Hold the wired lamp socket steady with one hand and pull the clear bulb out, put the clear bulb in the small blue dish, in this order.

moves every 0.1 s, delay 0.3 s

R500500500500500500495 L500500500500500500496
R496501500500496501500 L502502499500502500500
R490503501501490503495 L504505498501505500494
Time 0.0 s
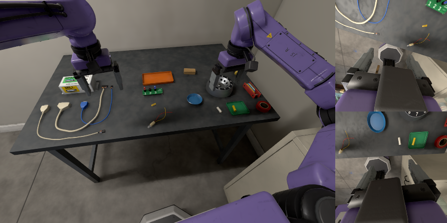C550 R555592357500600500596500528094e611569303 L449586344500600500596500528094e427518264

R482507501501484505500 L507510497502508499500
R476510501502481506494 L510514496502510499495
R472511501502480506500 L511516496502511499500
R471511502502479506494 L511517496502511500495
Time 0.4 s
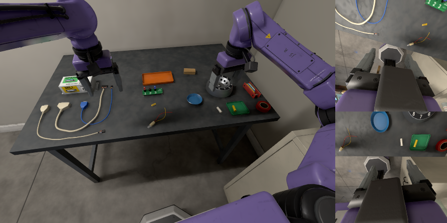C550 R553593357498600501593502536084e611569304 L450587344500600501597500524085e427518264

R471512502501479507500 L512517496502511500500
R471512501501479507494 L512517496502511499495
R471512500502479507500 L512517496503510499500
R471512500502479506495 L511517496503510499495
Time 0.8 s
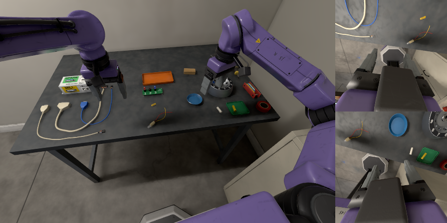C550 R542597358490599501580508560072e608572306 L454593342501600503600499510075e426518264

R471512500502479507500 L512517496502511499500
R472513500502480507494 L512517496502511499495
R472513500502479507500 L512517497502511500500
R472513500501479506494 L511517497502510500495
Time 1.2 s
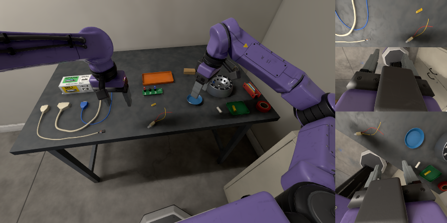C550 R531602358481598498559512580061e604575310 L459600341502600506600498496065e425519264

R472513499501479506500 L511517497502510499500
R472514499502479507494 L511518497503511499495e495507506
R472514498502479507500 L511518498503511499500
R473514498502480507494 L511518498502511499495
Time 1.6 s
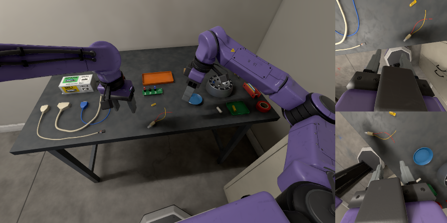C550 R520607358474596494534515593049e600579313 L463607340504600508598498482055e425520266

R474515498502480506500 L511518498502510499500
R474515498502479506497 L510518498502511499497
R474516497502479507500e483512506 L510518499503511499500
R475516496502479507500e481514506 L510519500503511499500
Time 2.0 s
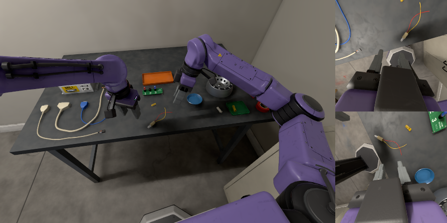C550 R510612357468594488505515599037e594582316 L467614339507599510594497467045e424523268

R476517495501480507500e481511506 L510519500502510500500
R477518495501480506500 L510519500502510500500
R478520495502479506500 L509519501502511499500
R479520494502479507500 L508519501503511499500
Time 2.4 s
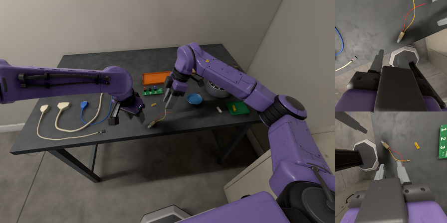C550 R500619356465592480476512596034e587586319 L471621339509599513589498454042e424526271

R481520493502479507500 L507518502503511499500
R485518492502480507500 L506516503503510500500
R489516493502481506500 L505513503502510500500
R493513494501483505500 L504510502502509499500
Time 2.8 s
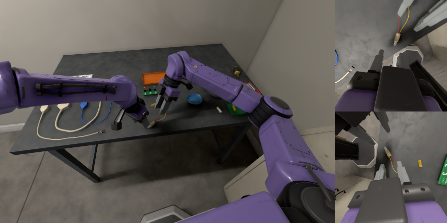C550 R492626354464589472450507586034e580589321 L475628339512598514581499442042e424530274

R496508496501488504500 L503507501501506499500
L501503501
hold
hold
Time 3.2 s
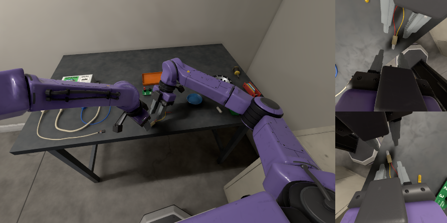C550 R487632352465587465430501571034e575591322 L476633340514598515573500432042e424534277

R500500500
R499501499500500500497 L500501500500500500485
R496505494 L502504500
R494510490500499500495 L504507501500500500485
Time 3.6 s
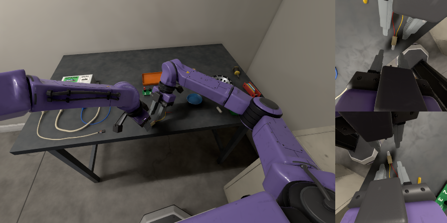C550 R487633351465586464428500569034e574591322 L477634340515598515572500431042e423534278

R494513490 L505510502
R495514493 L504511502500499500497
R497512496500499500500 L503511501
R498508497500499500474 L502509501
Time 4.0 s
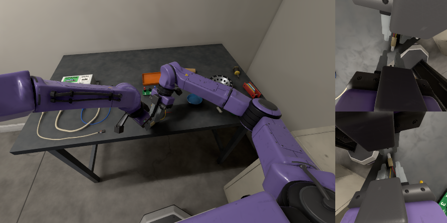C550 R486635349465586464427500569026e574592322 L478635340515598515572500431023e424535278

R499504499 L501507501
L500505501
L500503500500499500500e499502501
Le498501500
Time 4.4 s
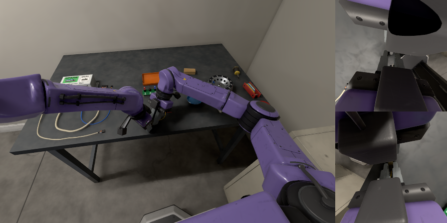C550 R485639348466586463427500568013e573594321 L479639341514598515573499432020e426537280

hold
L500500500500500500480
hold
hold
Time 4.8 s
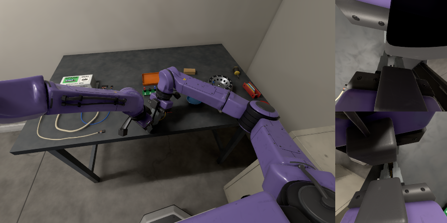C550 R485639348466586463427500568013e573594321 L479641341514598515574500432020e426538281

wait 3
L498500498
L496500496
L493500493
L491500492
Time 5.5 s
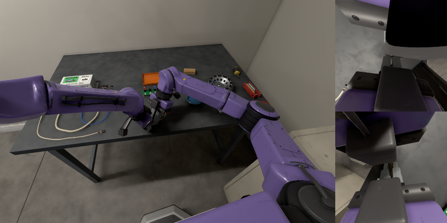C550 R485639348466586463427500568013e573594321 L479641341514598515574500432009e426538281

L490500490
L490499491
L492497492
L494495493
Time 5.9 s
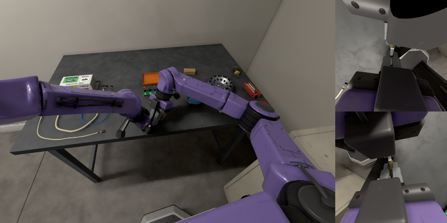C550 R484639347465586463426500568013e573594321 L477641339515598515574500432009e425537280

L496496496
R501503501
hold
hold
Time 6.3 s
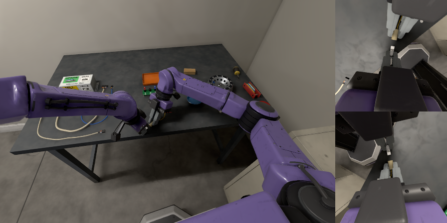C550 R484639347465586463427500568013e573594321 L474639336514598515574500432009e422534278

hold
R501503501500500499513 L500494500500500500504
L500489500
L500486501
R500500500 L500488500
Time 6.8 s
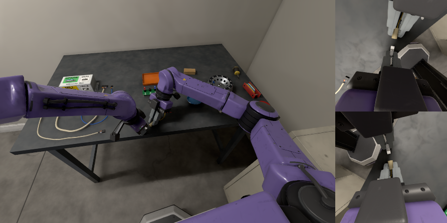C550 R484639347465586463427499568013e573594321 L474639335514598515574500432009e422534277

R499494499 L500490500
R497488496500500500496 L500493500
R492484490 L500496500
R487485485
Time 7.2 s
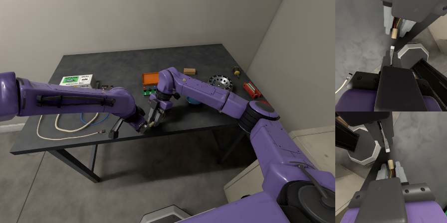C550 R485639347466586463427500568026e573594321 L474635335514598515574500432009e421532275

R485489485
R488494488
R493498493
hold
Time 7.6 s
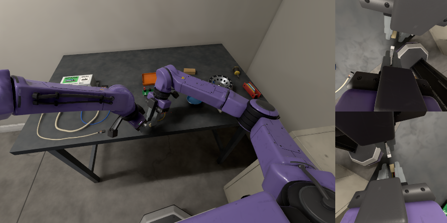C550 R482634344466586463427500568022e573593322 L474633335514598515574500432009e421531274

hold
R500500500500500500494
hold
R500500500500500500494
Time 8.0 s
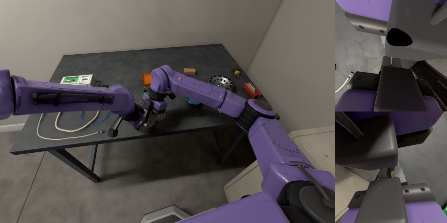C550 R479633341466586463427500568022e571593322 L474633335514598515574500432009e421531274

hold
R500500499500500500497
hold
R500500500500500500497
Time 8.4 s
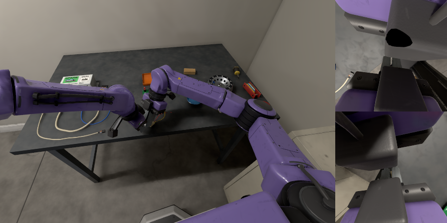C550 R479633341466586463427500568010e571593322 L474633335514598515574500432009e421531274

hold
hold
L500500500500500500519
hold
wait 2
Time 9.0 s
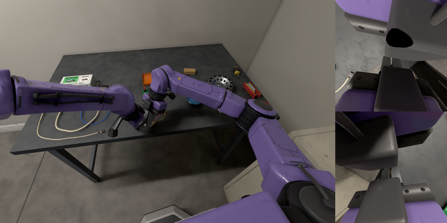C550 R479633341466586463427500568009e571593322 L474633335514598515574500432009e421531274

R504495503501500499500 L498493498500499500510
R511488508502500499500 L495481495500497500500
R523482517503500498500 L488469489499496500512e487483480
R535480525503500498500 L478461480499495501500e479478470
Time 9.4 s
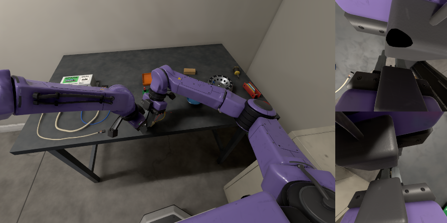C550 R479633341466586463427500568009e571593322 L474633335514598515574500432028e421531275

R543483532503500497500 L471464475499494501500e475479465
R547487535503500497500 L469475476499494500500
R548492537503500497500 L476487482498496500500
R549495538502500497500 L487495490
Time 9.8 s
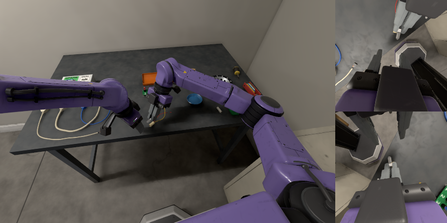C550 R486627347468588466427499568009e575588322 L469623331513598515577499436050e416525267

R549499538503500497500e512490497 L496499497
R549501537503500496500
R549504536503500496500
R548506536503500496500
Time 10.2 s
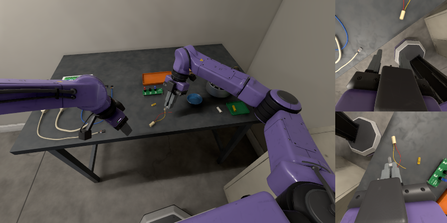C550 R505624361471591469427499568009e583582322 L460616325513598515580499440050e409521258

R546509535504500497500
R541512531504500497500
R532515525503500497500
R522518517503500497500
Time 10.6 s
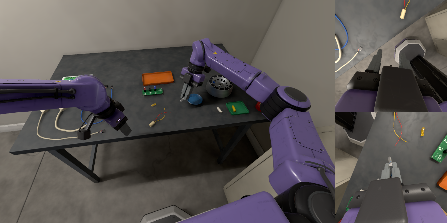C550 R523625375475593472427500568009e585578321 L460616324512598514580499440050e409521258

R512515510
R505509504
R501502501501500499500
hold
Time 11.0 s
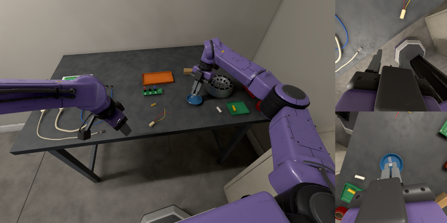C550 R536630385478594476427500568009e583578321 L460616324512598514580499440050e409521258

hold
R499500500
hold
R499505500
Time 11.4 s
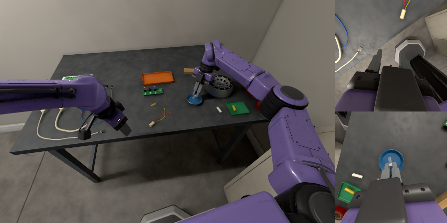C550 R538632386479595477427500568009e583578321 L460616324512598514580499440050e409521258

R499513499
R499517499
R499515499
R499510500
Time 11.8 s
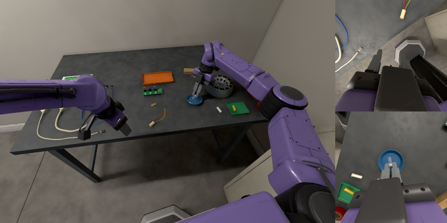C550 R538633386479595477427500568009e583579321 L460616324512598514580499440050e409521258

R500504500
hold
hold
hold
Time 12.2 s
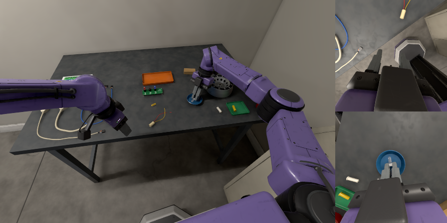C550 R537638385479595477427500568009e583581321 L460616324512598514580499440050e409521258

R500500500500500500510
hold
R500499500
R500494500
R500487500
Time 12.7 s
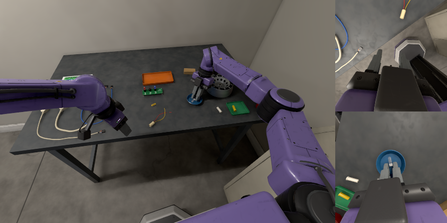C550 R537638385479595477427500568019e583581321 L460616324512598514580499440050e409521258

R502476502
R504467504500500500521
R505460506
R506458506500500500531
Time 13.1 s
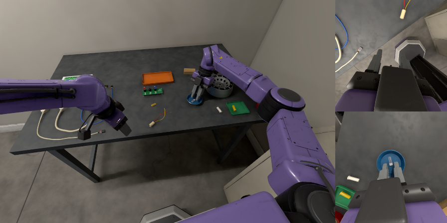C550 R537636385479595477427500568019e583580321 L460616324512598514580499440050e409521258

R505462506
R504470504
R502483502
R501493501
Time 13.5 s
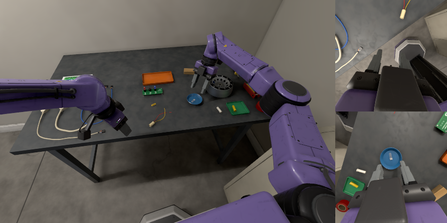C550 R539622387479595478427500568050e582573322 L460616324512598514580499440050e409521258

hold
hold
hold
hold
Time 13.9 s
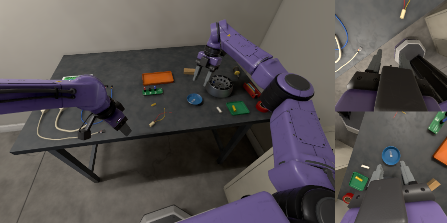C550 R540614389479595478427500568050e581569322 L460616324512598514580499440050e409521258

hold
hold
hold
hold
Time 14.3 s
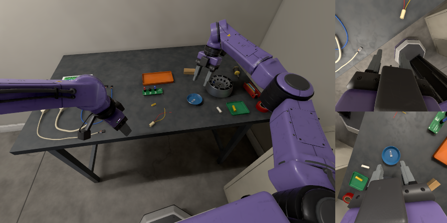C550 R540614389479595477427500568050e580569322 L460616324512598514580499440050e409521258

hold
hold
hold
hold
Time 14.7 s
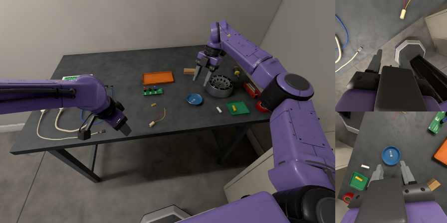C550 R540614389479595477427500568050e580569322 L460616324512598514580499440050e409521258

done
